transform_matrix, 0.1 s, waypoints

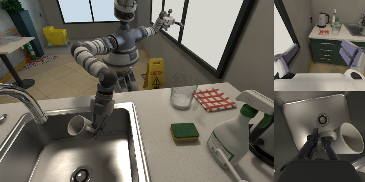R 394 -656 918, 3 -47 -88, -87 -45 21, 9. L 299 243 1151, 78 -58 -24, -60 -80 0, 120. Camera 728 -826 1376, -48 64 -60, 80 59 -1
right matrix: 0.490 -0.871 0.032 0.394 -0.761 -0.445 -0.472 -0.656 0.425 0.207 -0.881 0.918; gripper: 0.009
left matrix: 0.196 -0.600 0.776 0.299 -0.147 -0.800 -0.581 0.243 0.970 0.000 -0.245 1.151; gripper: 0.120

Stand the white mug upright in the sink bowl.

right matrix: 0.465 -0.885 -0.021 0.380 -0.757 -0.385 -0.529 -0.678 0.460 0.261 -0.849 0.897; gripper: 0.000
left matrix: 0.196 -0.600 0.776 0.298 -0.147 -0.800 -0.582 0.244 0.970 0.000 -0.244 1.151
